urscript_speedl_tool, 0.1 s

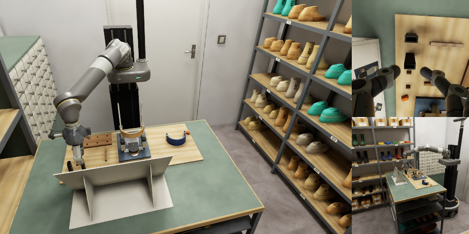R -415 740 774, 0 100 0, -27 0 96, 37, tips 0 -31 176, 30 123 159, 0 29 178, -30 124 157. Base. Camera 858, 2 55 84, 100 -4 0

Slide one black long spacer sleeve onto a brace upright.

speedl(in_tool([-0.002, 0.000, 0.064, 0.00, 0.00, 0.00]), a=5)
rq_move(193)
set_thumb([0.000, 0.000, 0.000])
set_index([0.000, 0.000, 0.000])
set_middle([0.000, 0.000, 0.000])
set_ring([0.000, 0.000, 0.000])
set_base([0.000, 0.000, 0.00])
